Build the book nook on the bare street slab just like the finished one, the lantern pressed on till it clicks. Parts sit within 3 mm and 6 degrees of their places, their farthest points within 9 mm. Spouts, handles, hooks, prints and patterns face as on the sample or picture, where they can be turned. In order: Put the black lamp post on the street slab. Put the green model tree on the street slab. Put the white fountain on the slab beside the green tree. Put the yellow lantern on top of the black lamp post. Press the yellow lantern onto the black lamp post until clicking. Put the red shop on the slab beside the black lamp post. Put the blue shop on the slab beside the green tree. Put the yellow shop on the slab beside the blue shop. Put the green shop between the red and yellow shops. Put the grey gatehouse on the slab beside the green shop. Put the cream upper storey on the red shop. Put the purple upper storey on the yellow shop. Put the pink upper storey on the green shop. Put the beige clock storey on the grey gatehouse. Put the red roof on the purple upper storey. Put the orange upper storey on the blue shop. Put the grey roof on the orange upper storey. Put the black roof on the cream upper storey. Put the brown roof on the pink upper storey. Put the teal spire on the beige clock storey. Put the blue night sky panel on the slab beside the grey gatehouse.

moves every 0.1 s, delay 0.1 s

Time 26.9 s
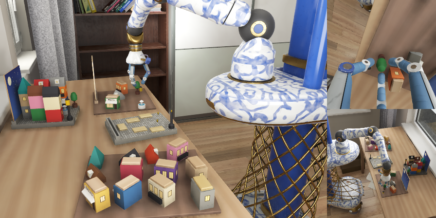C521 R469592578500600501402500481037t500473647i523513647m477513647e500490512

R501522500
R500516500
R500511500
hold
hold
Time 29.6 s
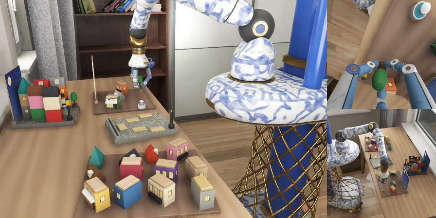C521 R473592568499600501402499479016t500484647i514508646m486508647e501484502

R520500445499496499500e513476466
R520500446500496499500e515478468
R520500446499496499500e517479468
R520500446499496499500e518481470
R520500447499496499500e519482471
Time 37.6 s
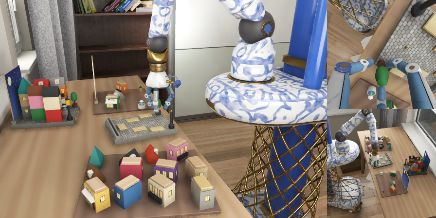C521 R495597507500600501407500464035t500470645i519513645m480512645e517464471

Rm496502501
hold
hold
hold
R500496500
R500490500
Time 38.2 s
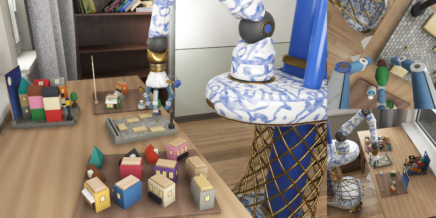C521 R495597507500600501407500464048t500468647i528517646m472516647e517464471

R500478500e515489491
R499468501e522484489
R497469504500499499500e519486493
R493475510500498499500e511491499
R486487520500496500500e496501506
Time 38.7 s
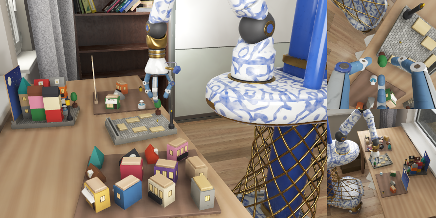C521 R494583509500600500407500463048t500468647i528517646m472516647e525457468

R480498529500495500500
R474509536500494500500
R472517539500493500500
R476523535500493500500
R481524528500494501500
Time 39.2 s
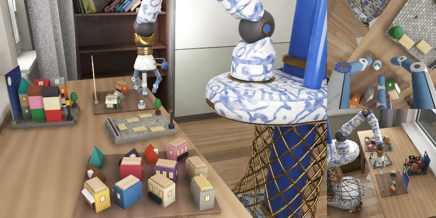C521 R483585524501600500411501454048t500468647i528517646m472516647e515464477

R488518518
R494510509500499501500e492511505
R497504503e496505500
R499501500
hold
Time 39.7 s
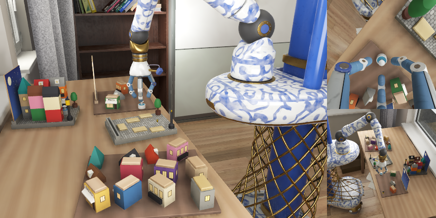C521 R477593533500600500414500449048t500468647i528517646m472516647e507472484

hold
R500505499501499500500
R501511499
R501516500
R501517500
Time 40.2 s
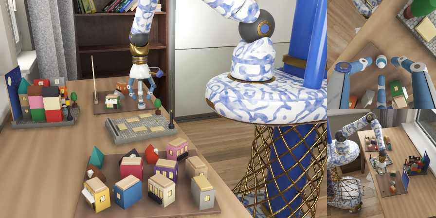C521 R478596533500600501414501448048t500468647i528517646m472516647e506473484

R500514500
R500510500
R500505500
hold
hold
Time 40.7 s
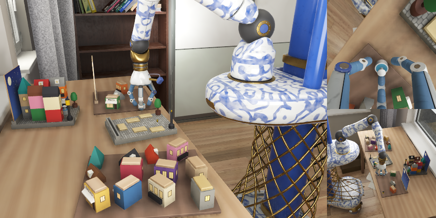C521 R478602533500600501414501448048t500468647i528517646m472516647e504477486

Rt500510500i492495500m508495500
Rt500511500i490494500m510494500
Rt500509500i492495500
hold
hold
Rt500502500i497498500m503499500
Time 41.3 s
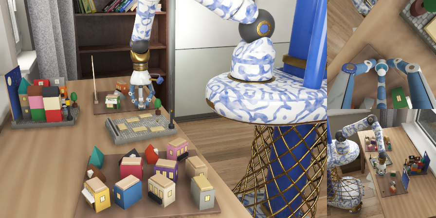C521 R478602533500600501414500448028t500478647i520511647m481511647e504477486

Rt500503499i496497500m504498499
Rt500504499i495496499m505498498
Rt500504498i494496498
Ri494496497m505497497
Rt500505498i494497496m505497497
hold
R500499500
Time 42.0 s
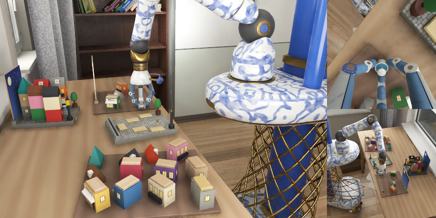C521 R478602533500600501414500448026t500479647i518510647m482510646e504477486

R500495500
R501489498
R503476492500499500500
R507464484500498500500e521474481
R512459472500497500500e530469473
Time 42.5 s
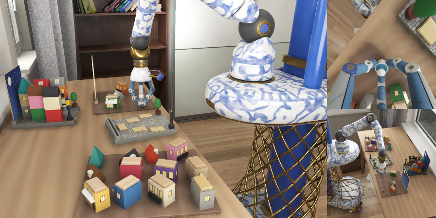C521 R478598532500600501414500448026t500479647i518511646m482511646e507473484

R516460461500495500500e537467470
R518470454500494499500e537471471
R520482450500494499500e535477474
R520494450499494499500e530484477
R520504453499494499500
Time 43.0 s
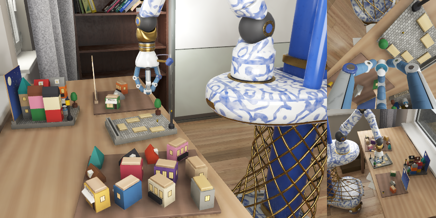C521 R485579513499600501419500441026t500479647i518511646m482511646e526456469

R517516459500495499500
R513524467500496499500
R508528480
R504528492499499500500
R502521498
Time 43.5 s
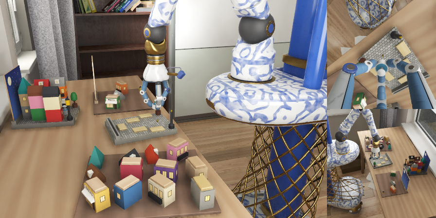C521 R494588490500600501425501434026t500479647i518511646m482511646e529457462

R500511499e491507501
R500504500
hold
hold
hold
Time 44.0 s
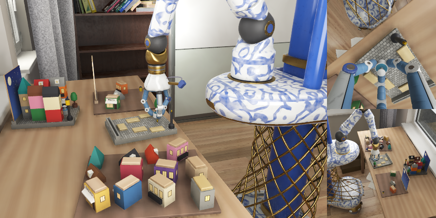C521 R495594490500600500425500434026t500479647i518511646m482511646e524460463

R499502500501500498500
R499504500501500496500
R499505500501500496500
R500505500
R500505500501500499500
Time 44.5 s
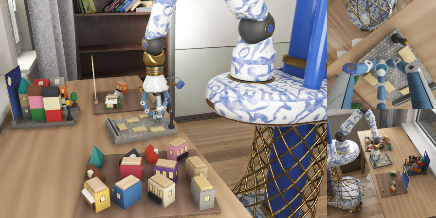C521 R494595490504600501425504434026t500479647i518511646m482511646e523463460

R500505500
R500504500
R500503500
R500502500
hold
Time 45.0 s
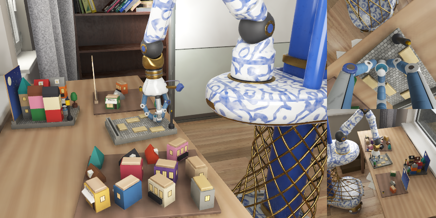C521 R494598490505600502425506434025t500479647i518510646m482510646e521465459

hold
Rt500488500i510506500m490506500
Rt500484499i509505499m491505499
Rt500484499i509505498m491505498
Rt500494500i507504500m493504500
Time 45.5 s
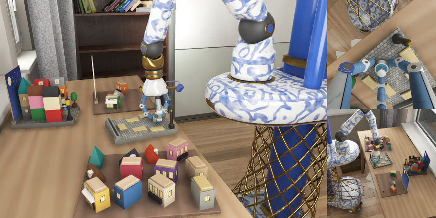C521 R494598490505600502425506434034t500474646i522512646m478512646e521465459

Rt500502501i503502502m497502502
Rt500504501i500500502m500500502
Rt500504500
Rt500502500
hold
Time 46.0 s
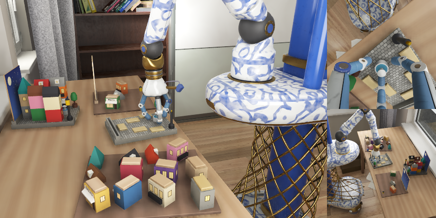C521 R494598490505600502425506434049t500467647i528516646m472516646e521465459

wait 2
R500496500499500502500
R500492501498500503500
R501491501498500503500
R501493500499500503500
R500496500
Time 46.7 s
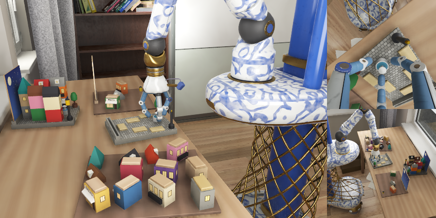C521 R494596490502600500425502434048t500468647i528516646m472516646e523462463

hold
hold
hold
Rt500510500i491495500m508495500
Rt500516500i491495501m510495501
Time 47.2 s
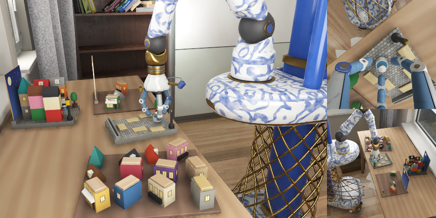C521 R494595490500600500425500434047t500468647i527516646m472516647e524461463

Rt500514500i490494501m510494501
Ri491495500m509495500
Rt500503500
Rt500504499i495497499
Rt500505499i494496498m505497498
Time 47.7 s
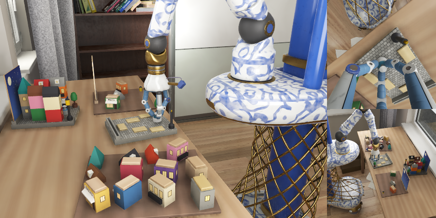C521 R494594490500600500425500434018t500484647i515509648m485509647e524461463

Rt500505499i493495497m506497498
R500500500t500501500i492495496m507497497
Rt500499499i491495495m508497496
Rt500498499i490496494m509497495
Rt500498499i488496494m510498495
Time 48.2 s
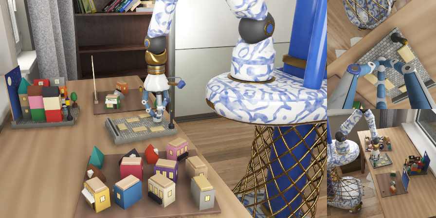C521 R494594490500600500425500434015t500486647i515507647m485507647e524461463

hold
R501503500t500501501i498502500m502501500
R500506500t500502501i497503500m503501499
R500506501i497503500m504501499
R500505500m505500499
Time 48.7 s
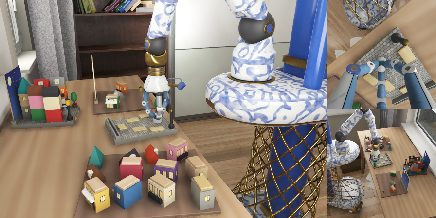C521 R494596490500600500425500434016t500485647i514509647m486509647e523461464

R500504500i496501499m506499499
R500505500t500499500i495499499m507498498
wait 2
R501504500
R501502500
Ri499499499m501499499
Ri498498499m502499499
Ri498498498m503498498
Ri497497498
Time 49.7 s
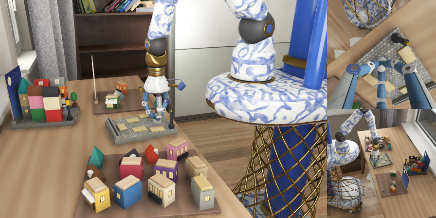C521 R494596490500600500425500434016t500485647i514508647m486508647e522461464

Rt500489500i508504499m492504499
Rt500488497i509505498m492505498
R500501500t500489496m492505498
Rt500487499i511506501m488507500
Rt500492502i507504502m492504502
Rt500497503m496502502
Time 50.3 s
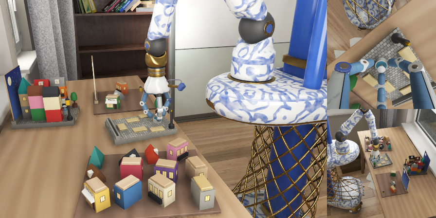C521 R494596490500600500425500434040t500471644i524513645m476514645e522462464

hold
hold
hold
hold
R500494500t500505500i495497500m504498500
R500486501
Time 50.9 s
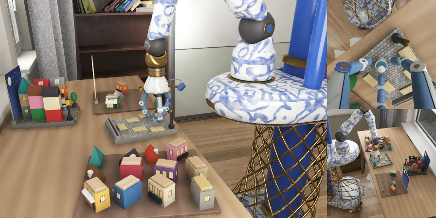C521 R494596490500600500425500434048t500468646i528516647m472516647e522462464

R500473504t500505500i495497500m504498500e520486495
R498464509t500505500i495498500m504498500e525482498
R495469522500499500500t500503500i496498499m504498499e514486507
R491481537500498500500t500512495i484491492m516491493e498495516
R488491550500498500500t500502499i497498499m502499499e485502523
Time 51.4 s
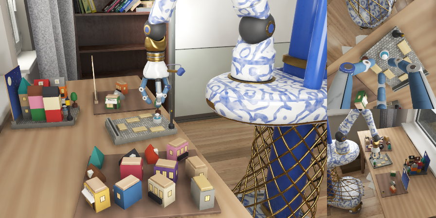C521 R494583495500600500425500433033t500475646i521512647m478513646e531455464

R487497556500497500500t500508497i490494496m510494496e477508528
R486500560500497500500t500495503i507504504m494503504e475511531
R486501560501497500500m495503503e476514532
R487500559501497500500e478515532
R487500559501497500500m497502501e479516533
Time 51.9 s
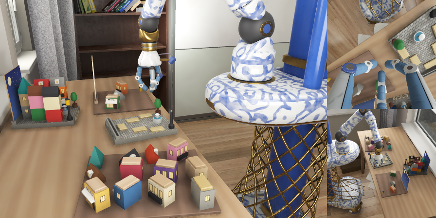C521 R487581525500600499429500430024t500479646i517510646m483510646e520459480

R486500560e480518535
R486500560500498501500e483520536
R486500559500497501500e485522537
R487503559501497501500e487524538
R487511559501497501500e487529542
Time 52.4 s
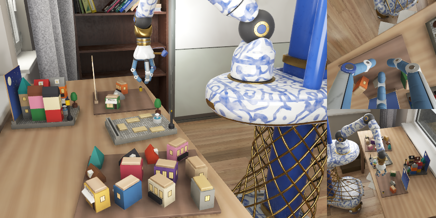C521 R480581557501600499433500426030t500477647i520511647m480512647e509470499

R486520558501497501500e488536545
R487527552501498501500e491540542
R489531544501498501500e494541538
R493523528
R496513514
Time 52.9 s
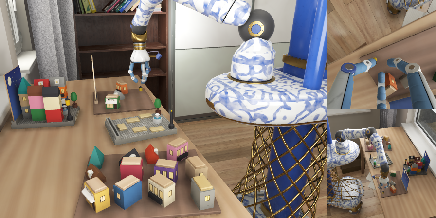C521 R474592587501600499436500423030t500477647i520511647m480512647e504490522

R498505504
hold
hold
hold
hold
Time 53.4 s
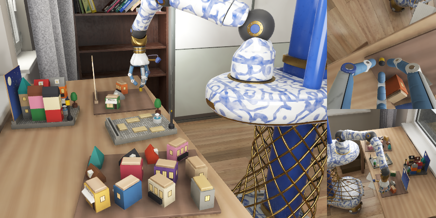C521 R473595590500600500437500423030t500477647i520511647m480512647e504494526

R499504500500499500500
R499508499
R500511499
R501512500
R501511500
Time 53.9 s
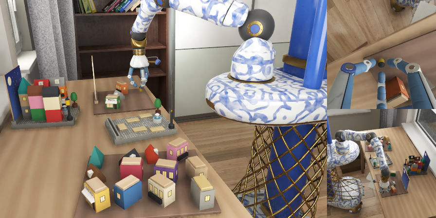C521 R472598590500600500437500422030t500477647i520511647m480512647e503495526

R500508500
hold
hold
hold
Rt500510500i492495500m508495500
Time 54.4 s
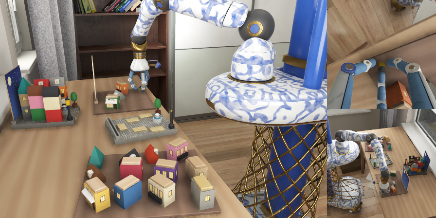C521 R473602590500600500437500422030t500477647i520511647m480512647e503497527

hold
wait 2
Rm502499500
Ri497499499m503498499
Rt500502499i496498499m505498499
Ri495498498m505498498
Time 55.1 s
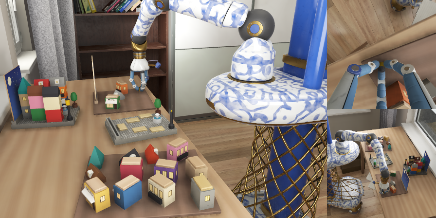C521 R473602590500600500437500422013t500486647i513507647m487507647e503497527

Rt500503498m506498497
Ri494498497
Rt500504498i494498496m506498496
hold
R500499499
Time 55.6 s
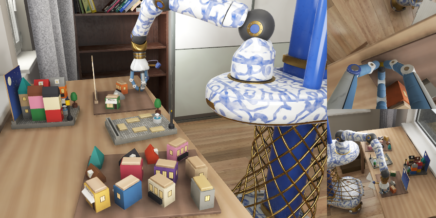C521 R473602590500600500437500422011t500486646i512507646m488507646e503497527

R500495499
R501488498
R503474491
R506462480500499500500e504466477
R510457466500498500500e507457466
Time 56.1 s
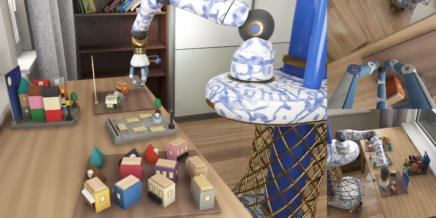C521 R473594588500600500437500422011t500487646i512507646m488507646e504492525

R514459454500498499500e511453459
R517472447499498499500e514458458
R518485444499497499500e515465460
R518494443499497499500e516471462
R518498442499497499500e517475465
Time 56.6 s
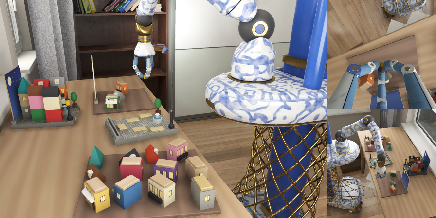C521 R481579561499600501441500419011t500487646i512507646m488507646e510469504

R518500442e519478467
R519500442500498499500e520479468
R519500443500497499500e522481469
R518500443499497499500e523483471
R518500444499497499500e524485473
